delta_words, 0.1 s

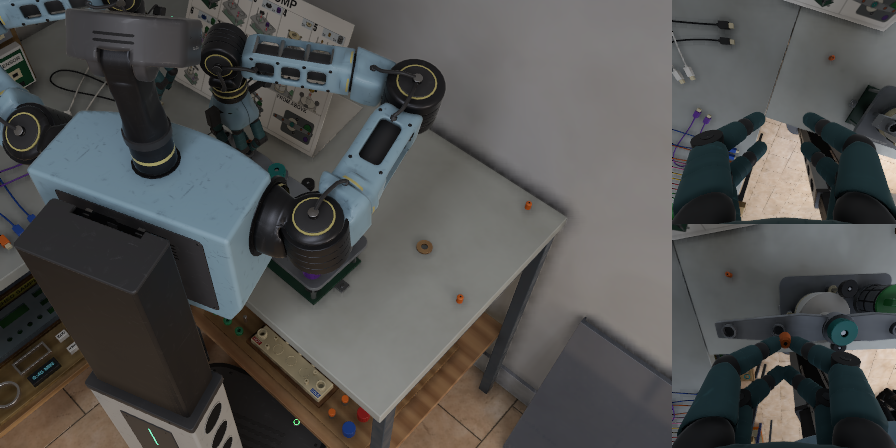R -177 985 896, 1 100 -1, 71 -1 -70, 5, tips 19 -9 129, 19 12 130, -19 4 130, -19 -5 130. L -361 971 1043, 0 100 0, 92 0 -40, 38, tips 19 27 131, 19 -27 131, -19 -27 131, -19 27 131. Base. Camera 1230, 0 81 59, 100 0 0

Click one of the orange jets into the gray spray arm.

R left 10 down 3 ccw 1 tipleft 1 close 5t500525485i500463472m500463467r500537469 L right 0 open 1t500500500i500500500m500500500r500500500 B500500500
